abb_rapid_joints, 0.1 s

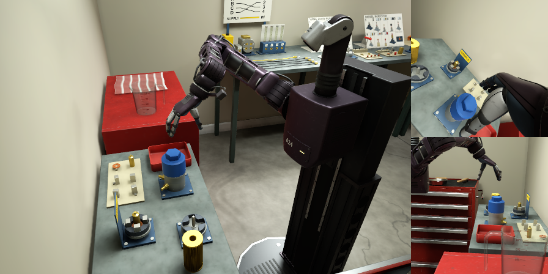R joints 133 57 -112 130 82 -75 73, 435 -165 242, 0 0 -100, 100 0 0, 81, tips 13 -10 103, 18 89 104, 3 90 105, -11 90 102, -24 88 86. Torso joints 644. Base. Camera 700 575 703, -35 -77 -53, -91 41 0
MoveAbsJ [133.3,57.3,-111.8,130.2,81.8,-75.2,73.1], vmax, fine, tool0;
g_MoveTo 80.6;
Set_thumb [12.5,-10.4,103.3];
Set_index [17.7,89.0,104.3];
Set_middle [3.3,89.6,105.3];
Set_ring [-10.5,89.9,102.2];
Set_little [-23.7,87.8,85.8];
Set_torso [643.6];
Set_base [0.0,0.0,0.0];

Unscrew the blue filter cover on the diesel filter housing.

MoveAbsJ [133.5,56.7,-111.6,130.5,81.9,-75.5,73.8], vmax, fine, tool0;
Set_base [25.1,-30.9,1.7];
